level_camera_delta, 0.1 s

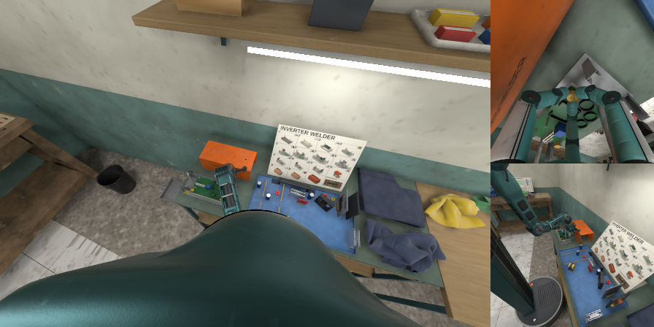R -99 820 383, -10 99 -4, -15 -6 -99, 14, tips 0 -15 151, 13 7 151, -14 8 152. Base. Camera 858, 0 84 54, 100 0 0

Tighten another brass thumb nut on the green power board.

R500499499501523500486t500505498i492496496m509495495
